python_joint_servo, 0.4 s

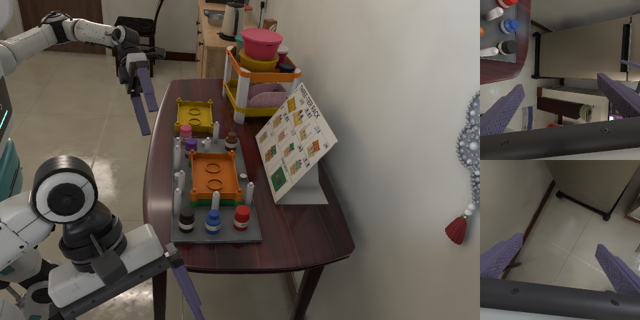R joints 122 85 -92 102 -102 104 -89, 427 -546 1109, 33 -27 -91, -94 -22 -27, 128. L joints 100 59 -87 110 -52 49 54, 468 67 1108, 17 -82 -55, 11 -54 84, 128. Torso joints 346. Base. Camera 410 -821 1626, 28 77 -58, 96 -26 12
right.servo_j([2.132, 1.481, -1.599, 1.785, -1.776, 1.823, -1.551])
right.gripper.move(0.128)
left.servo_j([1.742, 1.035, -1.521, 1.919, -0.904, 0.857, 0.939])
left.gripper.move(0.128)
torso.move(0.346)
base.move(0.000, 0.000, 0.000)

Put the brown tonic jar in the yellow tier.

right.servo_j([2.134, 1.479, -1.597, 1.782, -1.774, 1.826, -1.553])
left.servo_j([1.938, 0.934, -1.705, 1.880, -1.237, 1.054, 0.956])
torso.move(0.345)
